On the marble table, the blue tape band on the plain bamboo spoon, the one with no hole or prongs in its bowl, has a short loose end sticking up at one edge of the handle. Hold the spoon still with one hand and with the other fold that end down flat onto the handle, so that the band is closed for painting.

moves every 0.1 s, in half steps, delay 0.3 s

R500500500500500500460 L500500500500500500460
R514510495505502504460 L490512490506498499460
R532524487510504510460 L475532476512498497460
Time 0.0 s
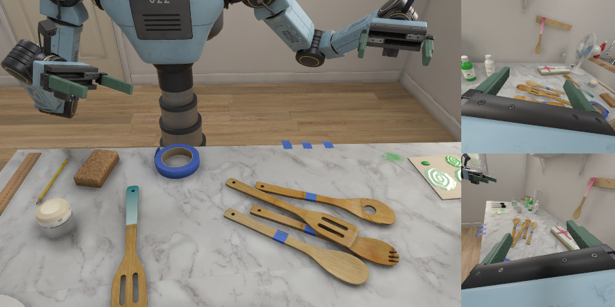C539 R445573386590508457463462415110e374619461 L583563405463512408407502537110e568598508

R551536479518506516460 L462552461522496494460
R564548476523510520461 L454566452528494493460
R571554473526512522500 L447574447530494490460
R571556473527510523500 L446574446530494490460
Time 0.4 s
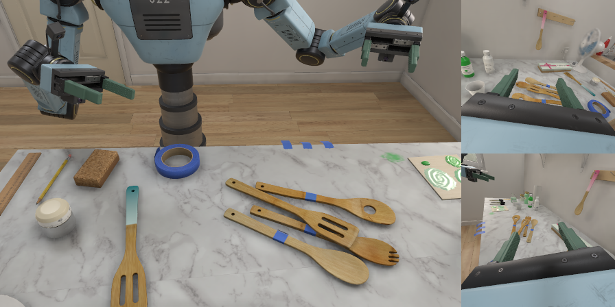C539 R449576384589514456463464414072e375619459 L579568402464518408407501536070e568597509

R567552475524510521500e567496458 L448568450529494492466
R559546479520508520500e563496467 L453558456526494495500
R551542483518508519500 L459552461525494494500e516512442
R545538484518508516500 L463548462522496494500e469576416
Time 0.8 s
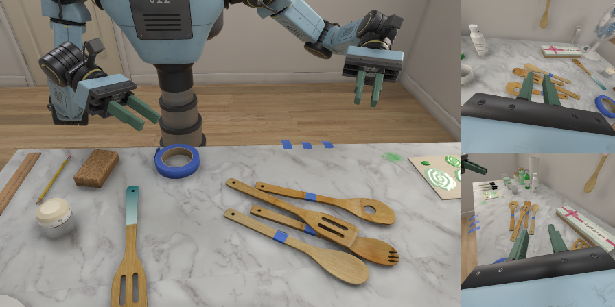C539 R464588379581537454462474411040e387619449 L568583390470540413405500533013e575591508

R542536484516506515500 L464544465519496495500e435604403
R541536486515506514500 L463540467518496496500e429590406
R545540484516506515500 L459544461522496494500e427572402
R556550482523508520500e540476460 L449556451526496492500e418560390
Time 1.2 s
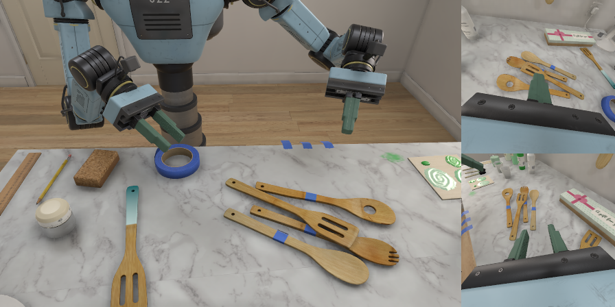C539 R475597375572553456459481411040e399618443 L559595382475555420404499529000e577595495

R563558480526510522500e527464438 L441562445529494492500e412548388
R563562480526510522500e517454425 L437562444532494491500e414532395
R562564482526510522500e520446425 L437558444532494491500e419516401
R562564482526510522500e529440429 L438556443532494491500e422506408
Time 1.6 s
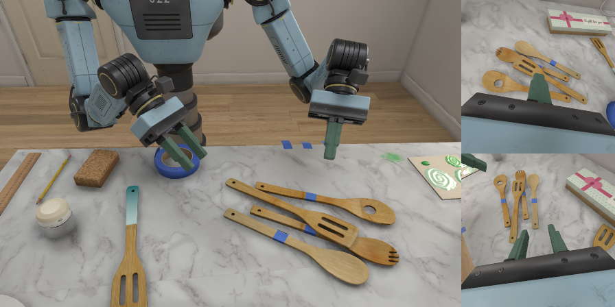C539 R486607371562568461456489411040e408614436 L550606373481569431403498525000e561612474

R552556484521508519500e532442441 L446546452526494492500e428500423
R536542489515506514500e527454458 L461530465519496495500e438496446
R521524496510504507500e518470476 L477516480511498496500e459496469
L490508493e481498488
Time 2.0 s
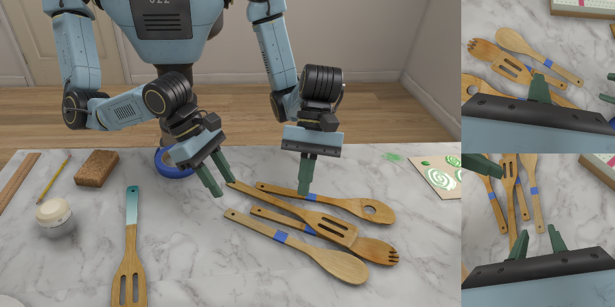C539 R499621367546584471451497413040e414603421 L537619361489585448402499520000e543616452

L498502499
hold
hold
R502516494e496494492 L498512493e483504499
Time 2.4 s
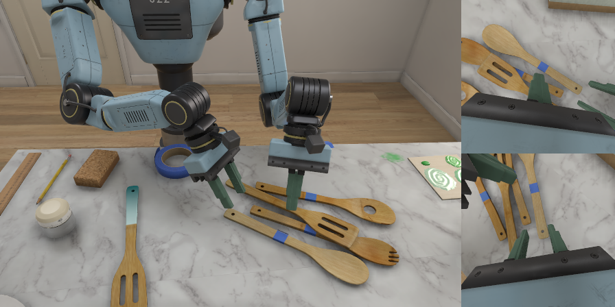C539 R503625366541588475448500414040e418596415 L532622357492588454402500519000e533616444

R502534491e491492488 L494526488e464506498
R500544490e494496495 L491534486e456506499
R503544492500502500500e497498498 L494534485e458504499
R505536496e498496496 L494526488e467502497
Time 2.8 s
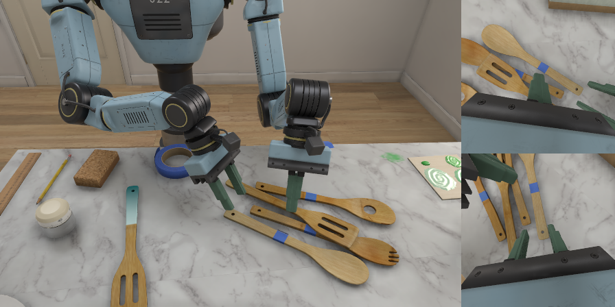C539 R503627365541588475448500414040e417596414 L532624356491588454402500519000e532616444

R502522497e496496495 L496518492e477502497
R498510499 L498508496500500500500
hold
hold
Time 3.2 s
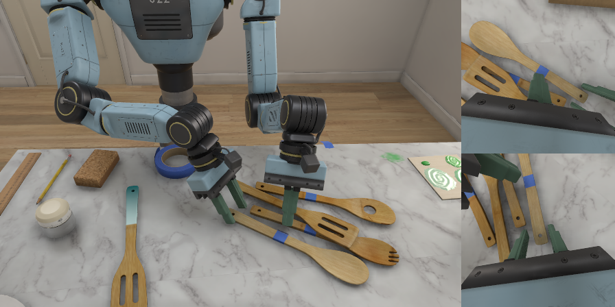C539 R504636364541588475448500415040e416595413 L531630353491588454402500519000e524617444

R500504500502500501460
hold
hold
R502504504
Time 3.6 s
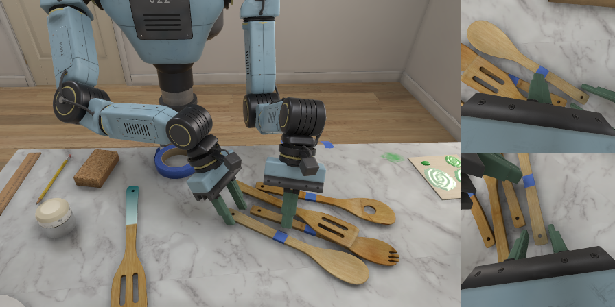C539 R504636364541587475448500415040e415595413 L530631353491588454402500519000e522617443

hold
L500500500
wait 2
L498508496e490500497
L494514491e481498495
L494512488e478496493
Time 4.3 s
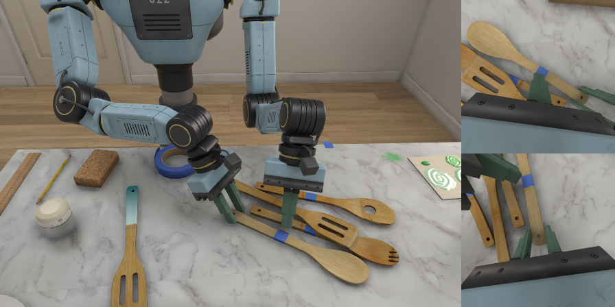C539 R504636364541588475447500415027e416595412 L530631353491588454402500519000e522617443

L493506490e479496491
L494504491e480496490
L494502491e482496491
L498506493e482496494
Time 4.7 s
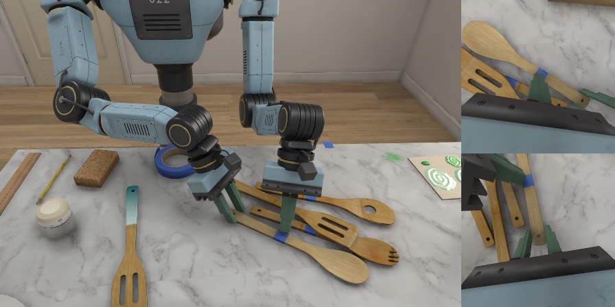C539 R504636364541588475447500415027e416595413 L530633352491588454402500519000e519617443

L498510496e481498498
L500510497
L500508497
L498496499
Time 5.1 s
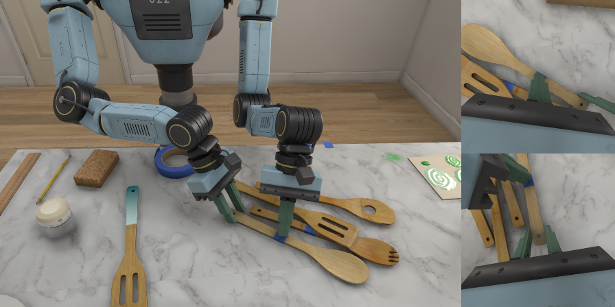C539 R504636364541588475447500415027e416595413 L529634350491588454402500519000e514616441

L502482501
L508466513
L517460528
L522464537
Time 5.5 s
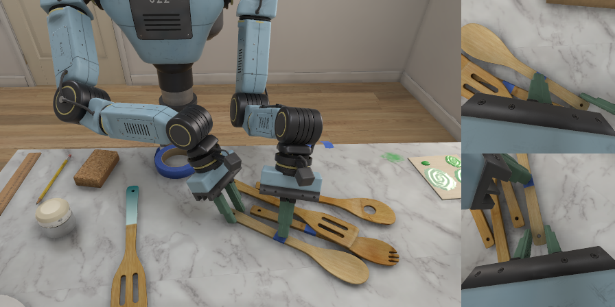C539 R504636364541588475447500415027e416595413 L529634350491588454402500519000e514616440

L524474538
L516486525
hold
hold
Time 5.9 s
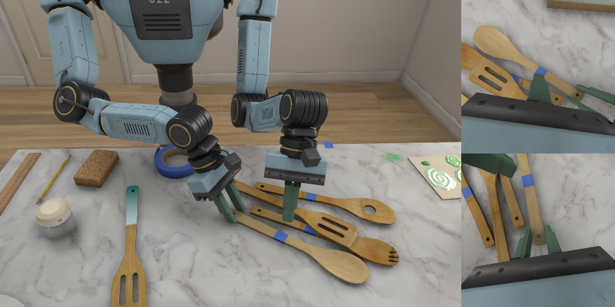C539 R504636364541588475447500415027e416595413 L531626355491588454402500519000e515616441

hold
R500504503500500500513
hold
hold
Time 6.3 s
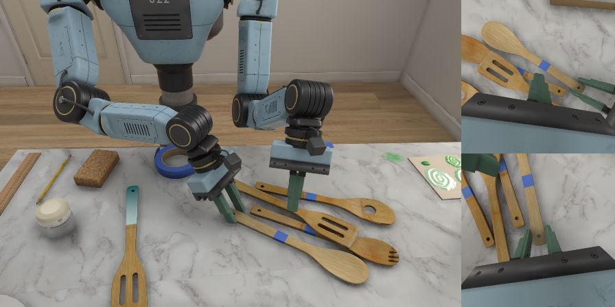C539 R504636364541588475447500415027e416595413 L533624358491588454402500519000e515616442

hold
R504502505 L502498501500500500540
R501484506 L502488504500500500540
R498458506502500501531 L502474507500500500540
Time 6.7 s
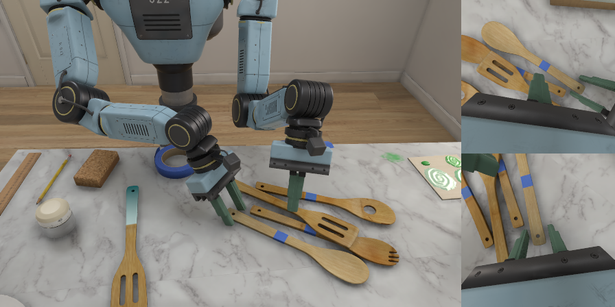C539 R503636363541587474447500415039e415595413 L533624358491588454402500519000e515616442

R491428506500500500500 L503456512500500500540e508494486
R484414511 L502448517500500500540e512492481
R482420511 L504450515500500500527e512490481
R482434511 L502458511e527492488
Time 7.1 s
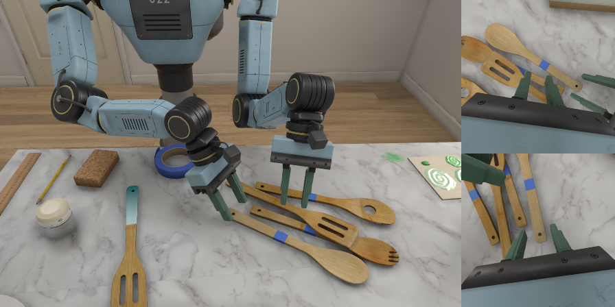C539 R503630364541588475447500415055e415594412 L534620359491588454402500519036e516616441

R483442509 L502462507e592494502
R486448509 L503468510e618492510
R486452509 L504480511e580492508
R487466508 L499490504e529496502
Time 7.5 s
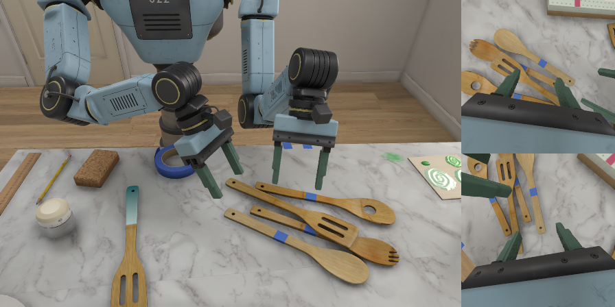C539 R499614367541587475447500415070e412590408 L534610362491588453402500519070e519614437

R493484502
hold
hold
hold
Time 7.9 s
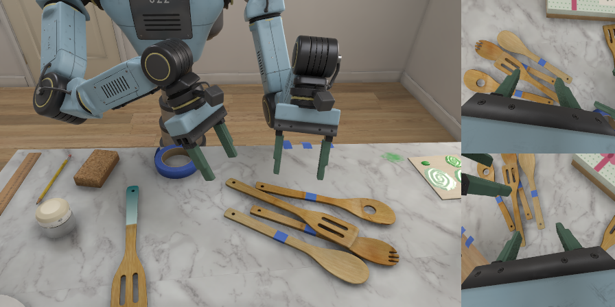C539 R496605368541588475447500415070e410588406 L534606363492588454402500518070e536613438

hold
hold
hold
hold
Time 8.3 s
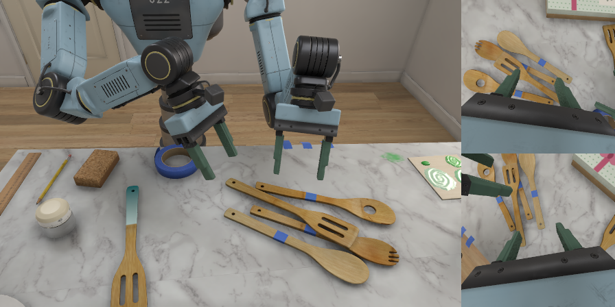C539 R496605368541588475447500415070e410587406 L534606363491588454402500519070e536613438

hold
hold
hold
hold
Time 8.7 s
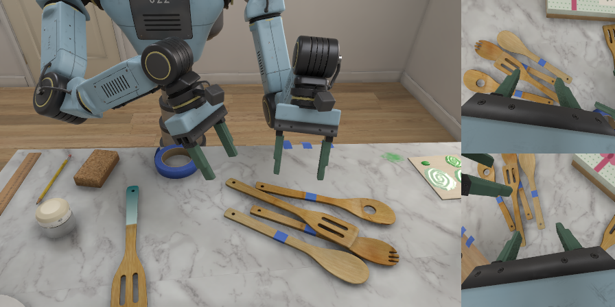C539 R496605368541588475448500415070e410587406 L534606363491588454402500519070e536613438

done
